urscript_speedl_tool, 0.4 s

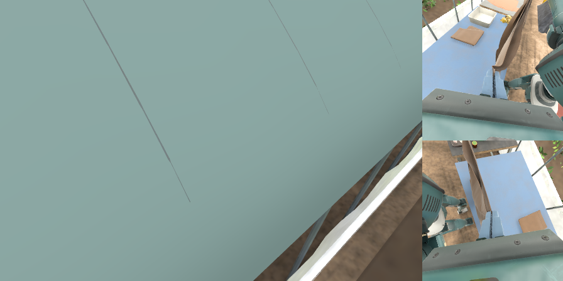R 17 541 1371, 57 82 6, 48 -28 -83, 2. L 313 630 1567, -52 57 -63, -76 2 65, 3. Base. Camera 1065, 1 66 75, 100 -2 0

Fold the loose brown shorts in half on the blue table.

speedl(in_tool([0.000, 0.000, 0.000, 0.00, 0.00, 0.00]), a=5) # right
rq_move(255) # right
speedl(in_tool([0.000, 0.000, 0.000, 0.00, 0.00, 0.00]), a=5) # left
rq_move(255) # left
set_base([0.000, 0.000, 0.000])
